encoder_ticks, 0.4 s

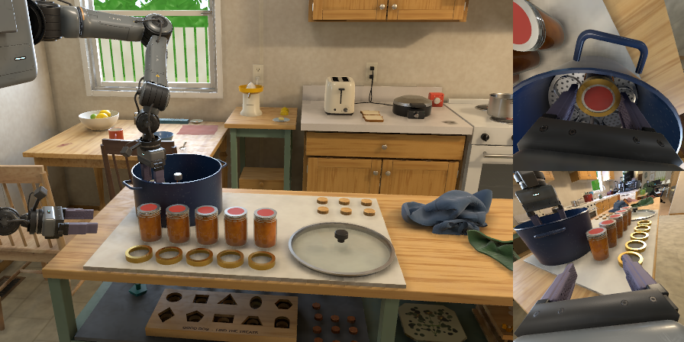R joints -1 33 -86 97 47 5 -160, 272 7 103, 76 61 -21, 63 -78 0, 84. L joints 85 46 -127 114 -52 -20 -155, 345 251 124, 0 0 -100, -80 60 0, 72. Torso joints 710. Base. Camera 985 -994 665, -22 91 -34, 97 23 0
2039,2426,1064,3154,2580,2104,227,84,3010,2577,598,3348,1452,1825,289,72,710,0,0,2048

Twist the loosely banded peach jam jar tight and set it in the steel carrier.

2039,2427,1064,3155,2580,2103,226,84,3007,2574,597,3345,1454,1825,289,87,709,0,0,2048
